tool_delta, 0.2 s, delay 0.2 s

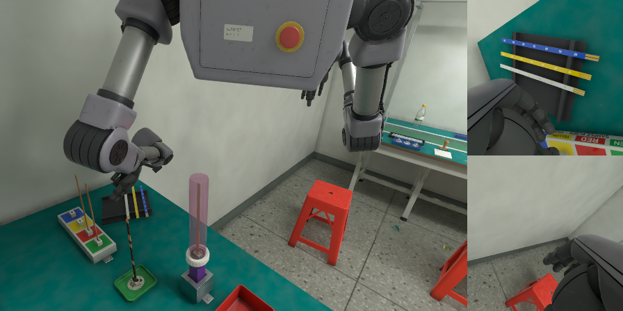R 316 228 1014, 0 100 0, 13 0 99, 96, tips 15 -12 123, 26 105 124, 5 106 125, -16 106 122, -40 102 103. L -361 529 699, -51 59 -63, 19 -64 -74, 15, tips 15 -32 124, 22 -62 125, 5 -62 126, -11 -40 66, -27 -38 60. Base. Camera 643, 3 44 90, 100 -8 0

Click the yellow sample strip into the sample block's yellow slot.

R500500500 L504487490515501533499t500500500i500500500m500500500r500500500l500500500 B500500500
